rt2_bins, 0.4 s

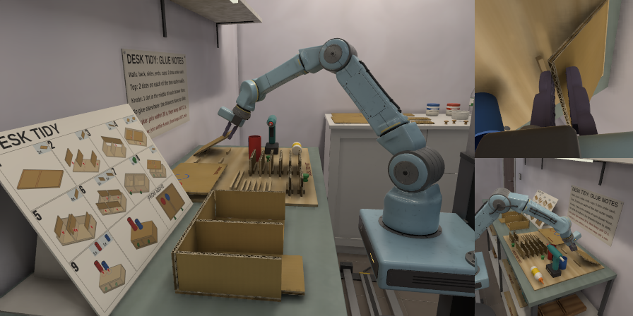R 651 -272 950, 49 1 -87, 87 3 49, 12. Base. Camera 381 976 1205, 18 -95 -26, -98 -18 -3

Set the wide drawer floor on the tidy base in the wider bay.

0 146 128 153 129 107 128 239 128 128 128
